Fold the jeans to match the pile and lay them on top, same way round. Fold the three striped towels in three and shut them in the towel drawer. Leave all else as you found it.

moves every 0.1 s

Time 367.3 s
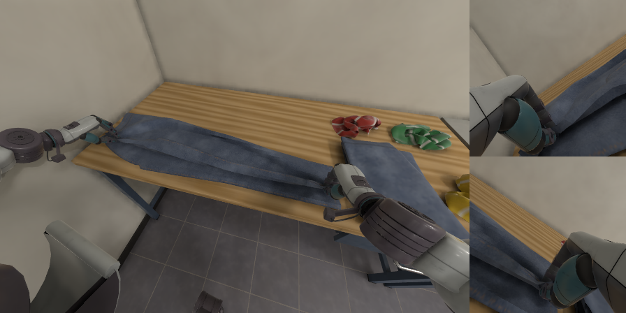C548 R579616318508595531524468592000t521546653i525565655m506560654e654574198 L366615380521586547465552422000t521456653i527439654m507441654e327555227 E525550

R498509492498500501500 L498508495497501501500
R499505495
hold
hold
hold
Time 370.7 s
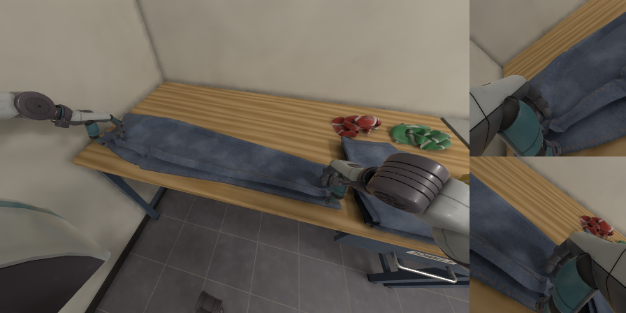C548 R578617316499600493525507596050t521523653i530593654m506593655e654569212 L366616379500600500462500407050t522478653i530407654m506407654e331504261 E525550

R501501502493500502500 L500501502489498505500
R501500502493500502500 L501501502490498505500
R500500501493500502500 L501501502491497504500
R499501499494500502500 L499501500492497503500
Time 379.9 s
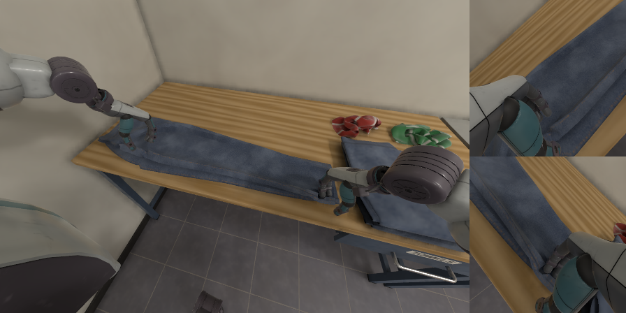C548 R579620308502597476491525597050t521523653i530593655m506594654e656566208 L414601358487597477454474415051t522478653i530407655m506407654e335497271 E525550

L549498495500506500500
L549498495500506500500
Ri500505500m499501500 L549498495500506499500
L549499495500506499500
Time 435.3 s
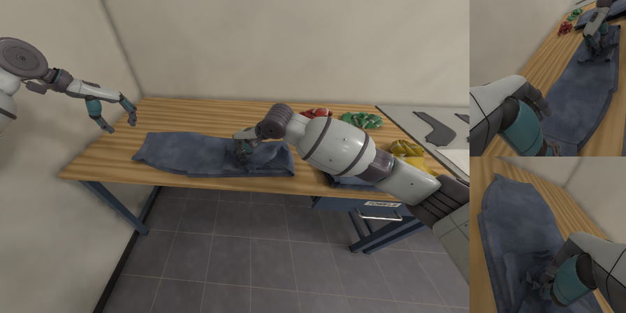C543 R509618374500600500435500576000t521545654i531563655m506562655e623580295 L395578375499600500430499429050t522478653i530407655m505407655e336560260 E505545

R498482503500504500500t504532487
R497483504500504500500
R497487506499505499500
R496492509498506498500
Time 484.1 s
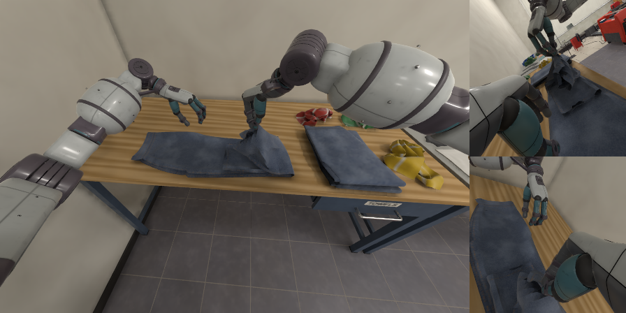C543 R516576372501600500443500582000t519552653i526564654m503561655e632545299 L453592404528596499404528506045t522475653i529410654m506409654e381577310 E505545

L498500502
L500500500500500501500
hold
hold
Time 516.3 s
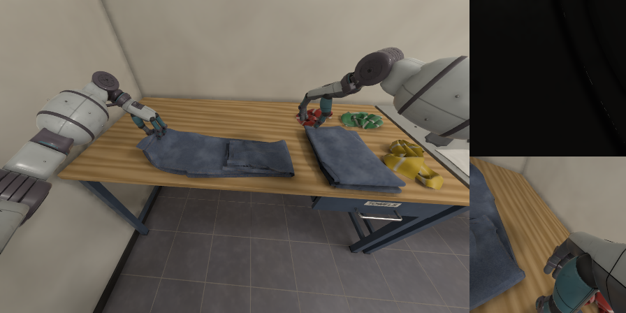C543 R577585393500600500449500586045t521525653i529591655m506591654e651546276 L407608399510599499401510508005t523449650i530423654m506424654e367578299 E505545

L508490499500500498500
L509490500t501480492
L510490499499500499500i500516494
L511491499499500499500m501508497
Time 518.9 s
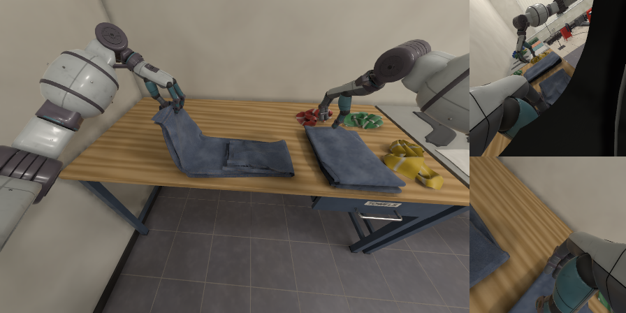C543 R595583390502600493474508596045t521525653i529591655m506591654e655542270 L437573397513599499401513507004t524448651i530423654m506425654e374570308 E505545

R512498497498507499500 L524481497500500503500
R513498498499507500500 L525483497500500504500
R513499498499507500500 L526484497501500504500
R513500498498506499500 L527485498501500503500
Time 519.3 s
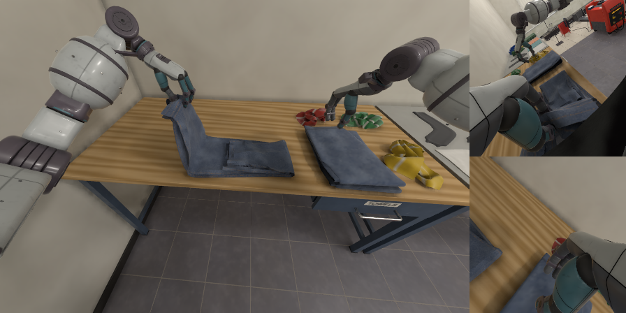C543 R601583389501599490485510598045t521525653i529591655m506591654e656542268 L449565396506600500400506507004t524449651i530423654m506425654e379567313 E505545

R513500498498506499500 L527486498500500504500e512489512
R512500498499506500500 L527487498500500505500
R513500497499506500500e503495495 L528487497501500505500
R513500497499506500500 L529487497501500505500
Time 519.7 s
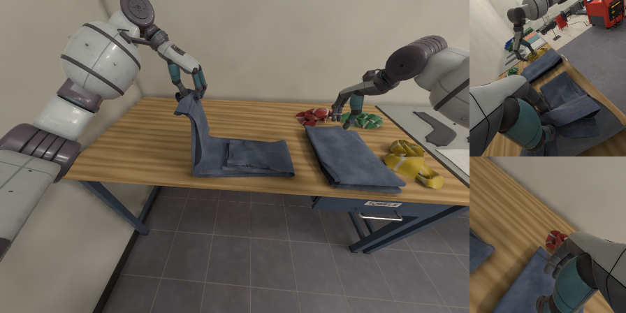C543 R606583388500599488494512599045t521525653i529591655m506591654e657541266 L460560395499600500400499507005t523449651i530423654m506425654e385562318 E505545

R512499498498506500500 L530488497501500505500
R511500499498506500500 L530489497501500505500
R512500499499506499500 L530491497500501505500
R513500498499506499500 L529493498500500505500
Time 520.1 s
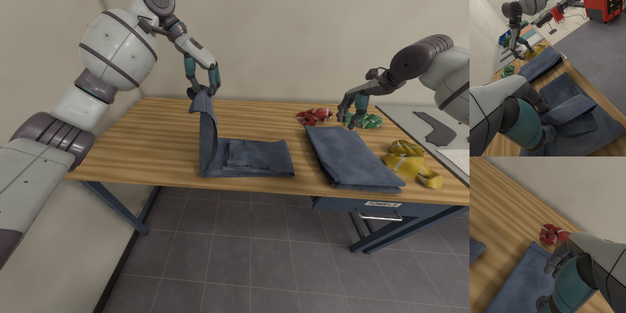C543 R611583387499599485503515599045t521525653i529591655m506591654e658540265 L472556394491600500401491508005t523449651i530423654m506425654e393558324 E505545

R512500497498505500500 L530495497501500505500e519490511
R512500498498505500500 L529497497501500506500e514482510
R512500498499506500500 L529499497501500506500e512479509
R512500498499506500500 L528502497501500506500e515484509
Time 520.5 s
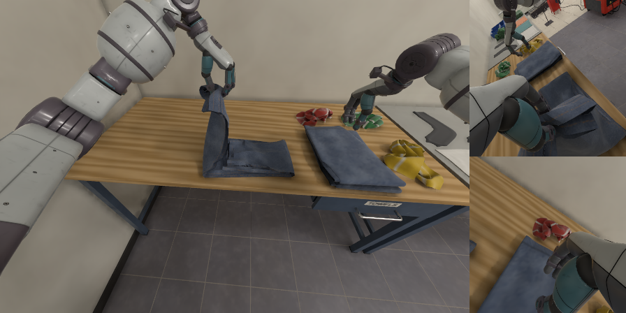C543 R616583386498599483512517598045t521525653i529591655m506591654e658540264 L484556393482598501402482507005t523449651i530423654m506425654e400552328 E505545

R512499498499506500500 L529506497501500506500
R512500498498506500500 L529509497501500507500t501479491
R513500498498506500500 L529511498500500507500
R513500498499506500500 L528512498500500506500
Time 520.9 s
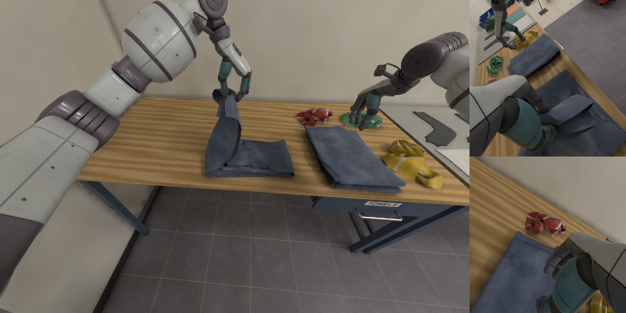C543 R621583386496598481519519596045t521525653i529591655m506591654e659539264 L495559392473596502404473507005t523449651i530423654m506425654e409549332 E505545

R512500498499506500500 L528514497501500506500
R511500498499505500500 L527515497501501506500
R509500498499504500500 L522514498501500506500
R507500498499503500500 L516511499501500504500
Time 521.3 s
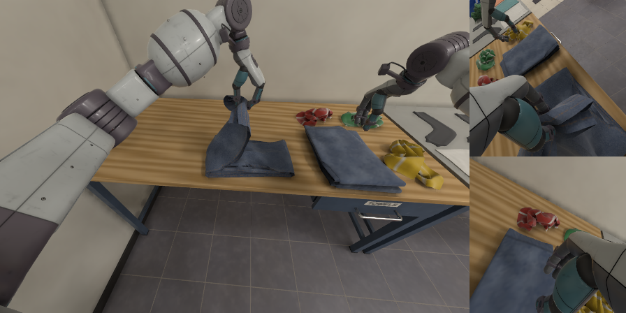C543 R626583385494598480527521594045t521525653i529591655m506591654e659539263 L506566391464593502407464507005t523449651i530423654m506425654e419549335 E505545

R504500499499502500500 L509506499
hold
hold
L499499499500500500500
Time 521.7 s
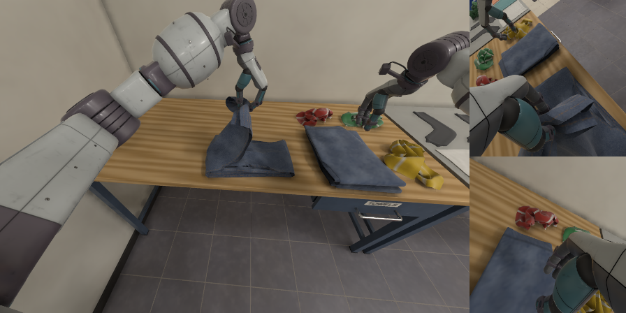C543 R627583385494598480528521594045t521525653i529591655m506591654e659539263 L507567391463593503407463507005t523449651i530423654m506425654e421550335 E505545

hold
hold
hold
hold
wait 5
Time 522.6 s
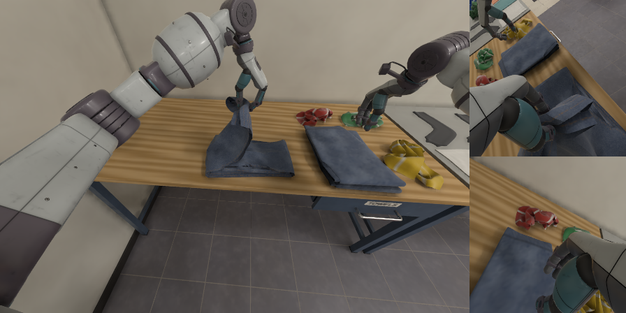C543 R627583385494598480528521594045t521525653i529591655m506591654e659539263 L507567391463593503407463507005t523449651i530423654m506425654e420550335 E505545

L504503500500500502500
L509507499500500503500
L515511498500500504500e513497503
L519515498501500505500
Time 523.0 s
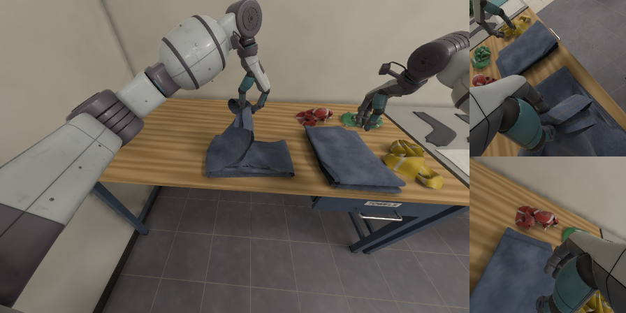C543 R627583385494598480528521594045t521525653i529591655m506591654e659539263 L509569390461592503408461507005t523449651i530423654m506425654e424550336 E505545

L520516498501500506500
L520517498501500506500
L519517498501500506500
L518517498501500506500
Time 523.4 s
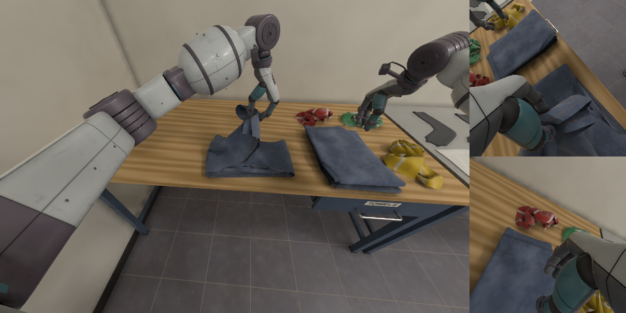C543 R627583385494598480528521594045t521525653i529591655m506591654e659539263 L518577390452588503413452507005t523449651i530423654m506425654e432550337 E505545

L518517498501500506500
L519518498500501505500e518494502
L518519498500500505500e515487502
L517518498501500506500e515484502
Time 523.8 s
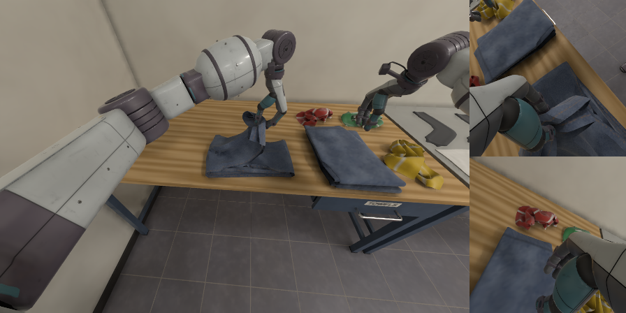C543 R627583385494598480528521594045t521525653i529591655m506591654e659539263 L525585389444583504417444507005t523449651i530423654m506425654e440548338 E505545

L516518498501500505500e517486502
L517519498501500505500e520493501
L516519499501500505500
L517520498501501505500
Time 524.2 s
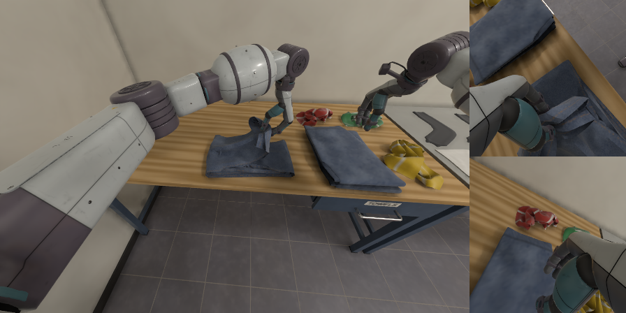C543 R627583385494598480528521594045t521525653i529591655m506591654e659539263 L532593388437578504422437506005t523449651i530423654m506425654e449545338 E505545

L516519499501501505500
L516520498501500505500
L515521497500500505500
L515521498501500505500
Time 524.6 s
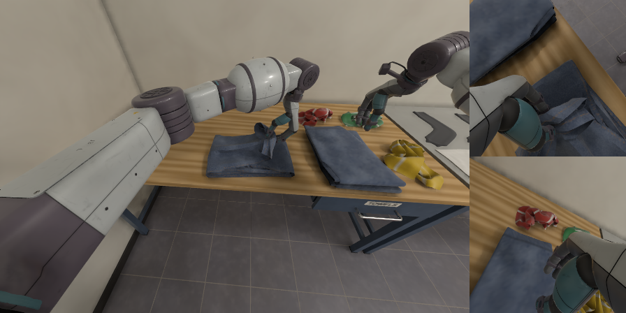C543 R627583385494598480528521594045t521525653i529591655m506591654e659539263 L538600388432573505427432505005t523449651i530423654m506425654e459548337 E505545

L515520498501500505500
L514520498501501505500e525498497
L511517498501501504500e520494498
L508511499501500503500e514494498
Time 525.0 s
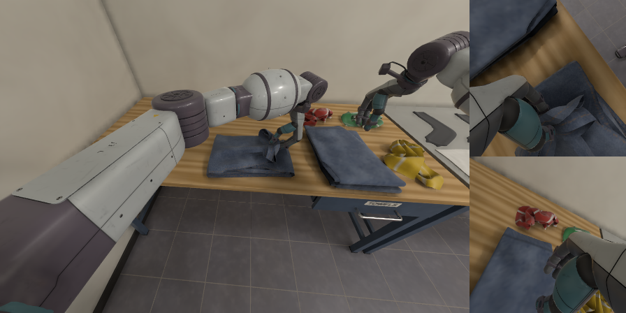C543 R627583385494598480528521594045t521525653i529591655m506591654e659539263 L543609387427568505432427505005t523449651i530423654m506425654e469548336 E505545

L505506499e508497499
hold
hold
hold
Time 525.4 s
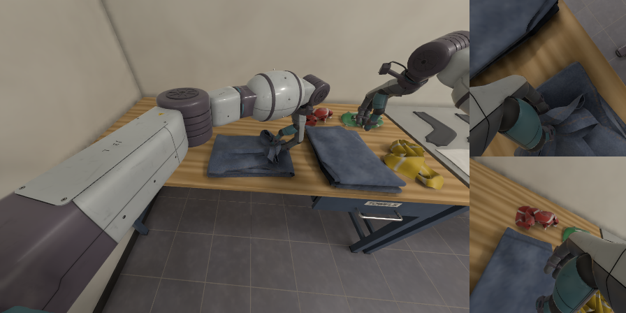C543 R627582385494598480528521594045t521525653i529591655m506591654e659539263 L545611387425566505434425505005t523449651i530424654m506425654e471547335 E505545

hold
hold
hold
L501500500500500498500t501483493i499513495m501506497
L502499500499500496500t499503499i499499499m500494500
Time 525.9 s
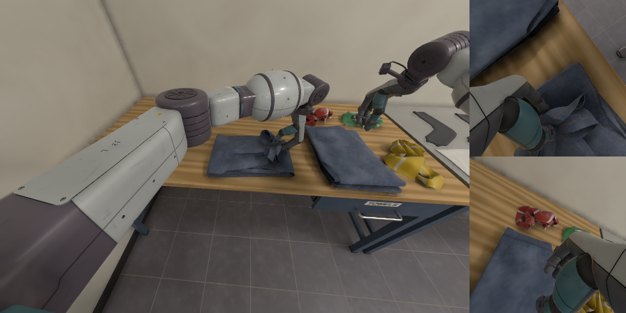C543 R627582385494598480528521594045t521525653i529591655m506591654e659539263 L545611387426567506433426505005t523449651i530424654m506425654e471547336 E505545

L502499500499500493500t498525503i500484501m500484501
L503499499499500491500t498532503i500479501m500484501
L503499499499500491500t499533501i500479500m500480500
L503499500499500491500t500515500i500489500
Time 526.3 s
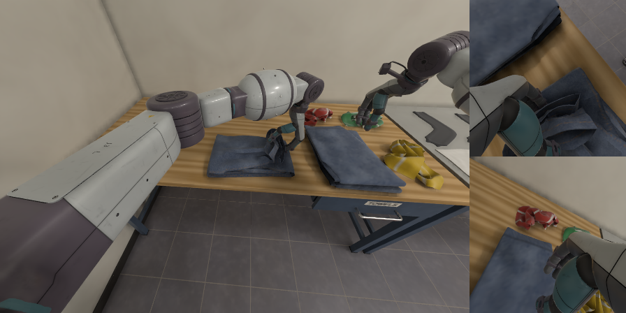C543 R627582385494598480528521594045t521525653i529591655m506591654e659539263 L547611387436576505424435506060t521482653i530401654m506403654e465549336 E505545

L503499501500500490500t500504499i500497500m500490499
L504499500499500490500t500498500i500502500
L503499500499500490500m500499500
L504500499499500490500m500503500
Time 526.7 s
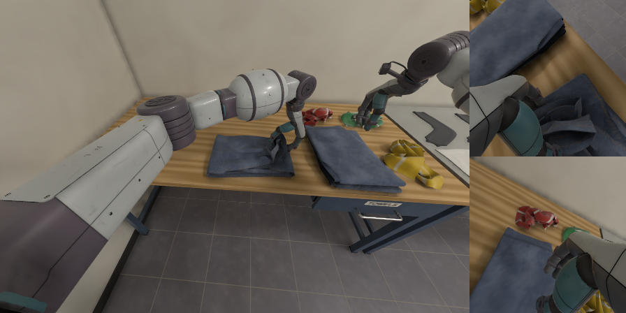C543 R627582385494598480528521594045t521525653i529591655m506591654e659539263 L549611387447585504415447507063t521482653i530402654m506397654e459552337 E505545

L503500500499500491500t500496500m500500501
L503500500499500491500t500493500i500503500m500501500
L503500500499500490500t501490499i500505500m500501500
L503500500499500490500m500502500e484507499
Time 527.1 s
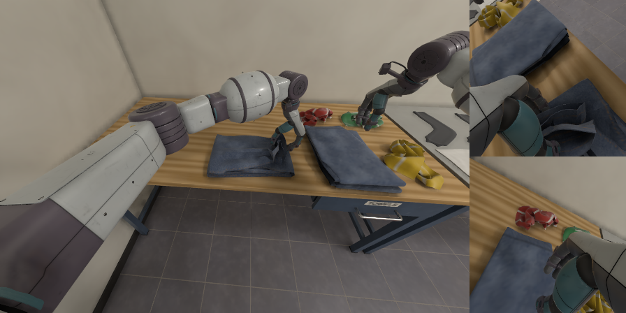C543 R627582385494598480528521594045t521525653i529591655m506591654e659539263 L551611387460592503409460507052t522474653i530405654m506399654e452556337 E505545

L503499500499500490500t500496500m500502500
L503500499499500491500t499500500m500502500
L502501499499500492500m500502500
L502500500500500494500
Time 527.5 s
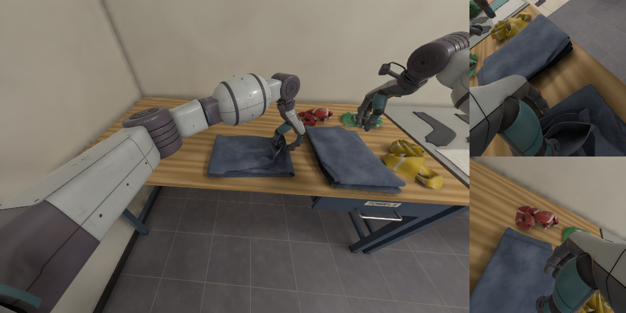C543 R627583385494598480528521594045t521525653i529591655m506591654e659539263 L553612386470595502405470508049t521473652i530406654m506401654e447559336 E505545

Lt500502500
hold
hold
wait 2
L507502499500500499500t500501501
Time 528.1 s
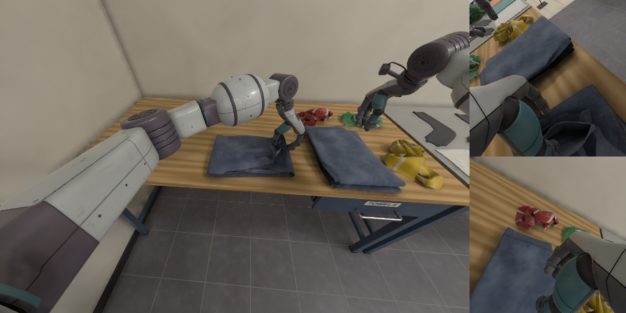C543 R627583385494598480528521594045t521525653i529591655m506591654e659539263 L553612387473596502404473508050t521475652i530406654m506402654e446560336 E505545

L515504499499500498500
L523504498499500497500
L528502498500500496500t500504500i500498500m500502500
L532498497500500496500t500507500i500495500m500500501
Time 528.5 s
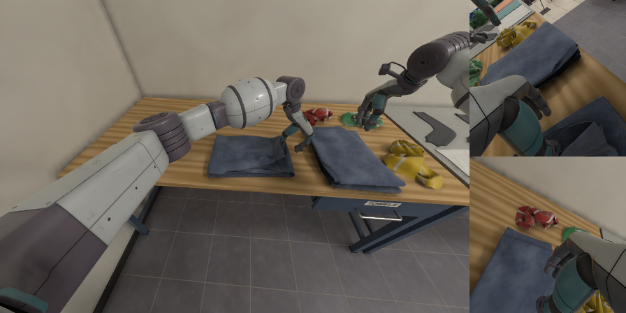C543 R627583385494598480528521594045t521525653i529591655m506591654e659539263 L563613386477597501403477508053t521477653i530406654m506403654e452562335 E505545

L531493498500500497500m500499500e524494499
L521485499500500498500m500499500
L508477500501500498500
L494470501500500497500
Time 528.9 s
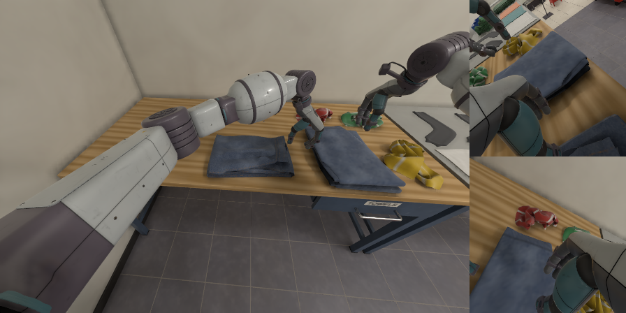C543 R627583385494598480528521594045t521525653i529591655m506591654e659539263 L571606385480598501402480508060t521482653i530402654m506402654e459559336 E505545

L486466503500500496500
L480468505500500496500
L478474504499500497500
L478485503499500497500e474497501
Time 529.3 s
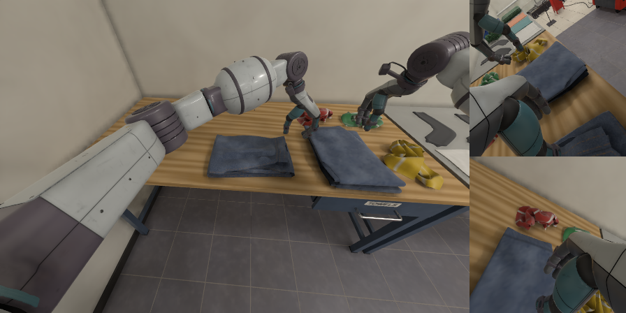C543 R627583385494598480528521594045t521525653i529591655m506591654e659539263 L563593387486599501401486508060t521482653i530402654m506402654e451556337 E505545

L478494502499500496500e475502501
L477500502499500496500e474507499
L476501503499500496500e473509497
L476500503499500496500
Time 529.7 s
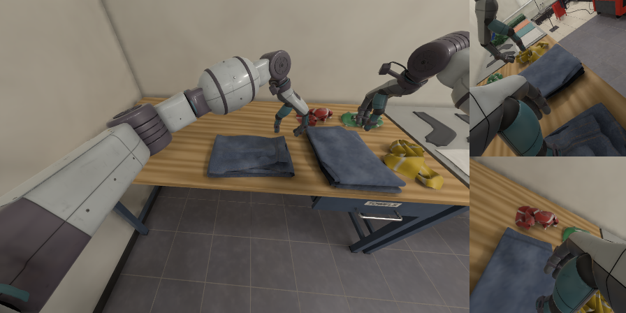C543 R627583385494598480528521594045t521525653i529591655m506591654e659539263 L554593388491600501401491508060t521482653i530402654m506402654e439558336 E505545

L475500502499500495500
L474501501499500495500
L472501502499500496500
L472499502500500496500
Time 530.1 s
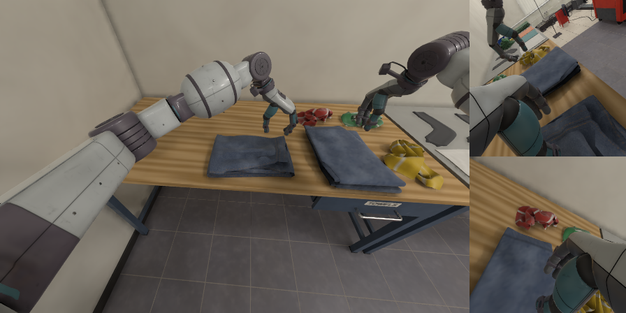C543 R627583385494598480528521594045t521525653i529591655m506591654e659539263 L542593388499600500400499508060t521482653i530402654m506402654e428562334 E505545

L471501501499500496500e471506493
L470501501499500496500
L469501501499500496500
L468502501499500496500
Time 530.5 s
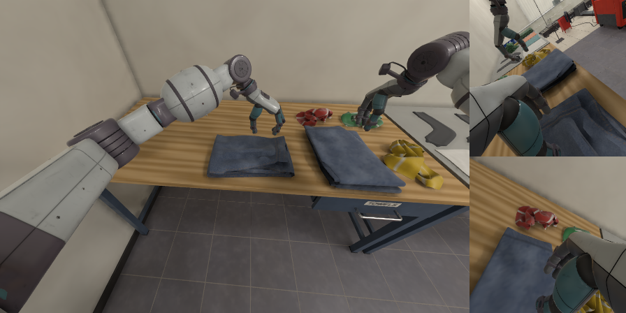C543 R627583385494598480528521594045t521525653i529591655m506591654e659539263 L530593389505600500400505508060t521482653i530402654m506402654e415566331 E505545

L467500502499500496500
L466501501499500496500
L465501500499500495500e469506487
L463502501499500495500
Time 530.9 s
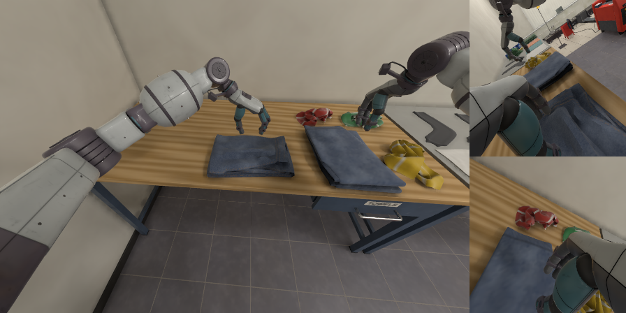C543 R627583385494598480528521594045t521525653i529591655m506591654e659539263 L517593389511599499401511508060t521482653i530402654m506402654e403569325 E505545

L462501501499500496500
L462502500499500496500
L461503500499500496500
L459503500499500496500e471504482
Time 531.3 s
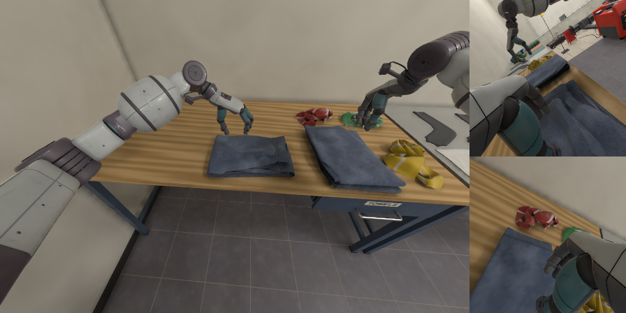C543 R627582385494598480528521594045t521525653i529591655m506591654e659539263 L499594389518598498402518508060t521482653i530402654m506402654e391572318 E505545

L458502500499500496500e471501482
L457502500500500496500
L458503499499500496500
L465502499499500497500
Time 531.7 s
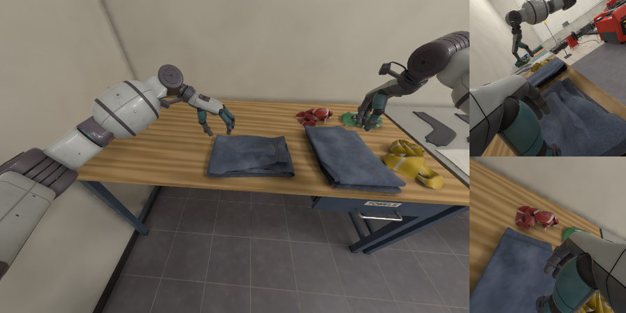C543 R627583385494598480528521594045t521525653i529591655m506591654e659539263 L481595389525597498403525507060t521482653i530402654m506402654e379574310 E505545

L474502500499500498500
L487501500
L496501500
hold
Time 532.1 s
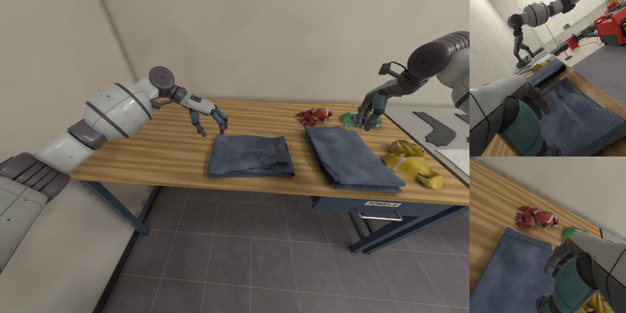C543 R627583385494598480528521594045t521525653i529591655m506591654e659539263 L476595388526597498404526507060t521482653i530402654m506402654e375575307 E505545

L500500500500500500500
R498500500t500499500i500501500m500501500 Lt500501500i500499500m500499500
R491500500500503500500t500495500i500505500m500504500 L500500500t500504500i500496500m500496500
R482500501500507500500t500492500i500508500m500508500e497497506
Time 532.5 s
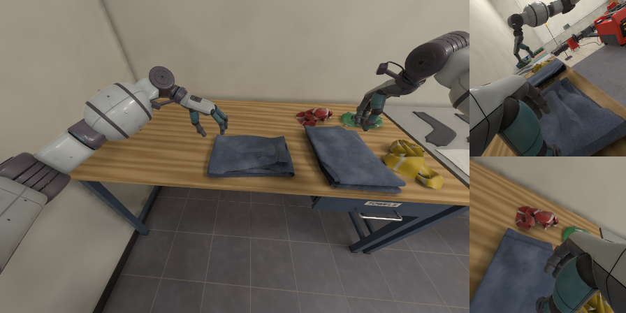C543 R624583385493598480531521593050t521523653i529594655m506594655e659539263 L476595389526597498404526507065t521484653i530399654m506400654e375575307 E505545

R471501501500512499500t500490500i500510500m500510500e494497512 L501501500
R463501501501515499500e492498516 L501501499500500501500
R459503501501516499500 L501502499
R460503501500517500500t500498500 L501501499
